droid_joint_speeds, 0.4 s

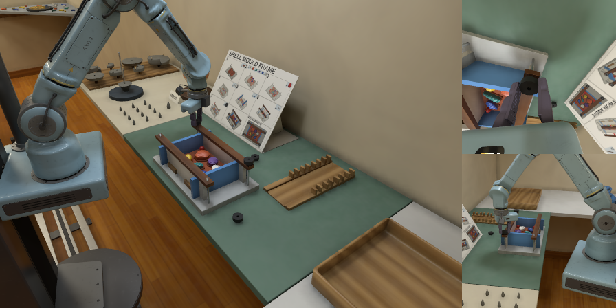R joints -2 34 9 112 -19 41 53, 527 72 119, 0 0 -100, 74 67 0, 29. Torso joints 509. Base. Camera 265 -961 657, 29 78 -55, 94 -35 0

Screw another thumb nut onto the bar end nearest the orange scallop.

[-0.19, 0.00, -0.29, -0.02, 0.29, 0.00, 0.76, 1.00, 0.000, 0.000, 0.000, 0.000]
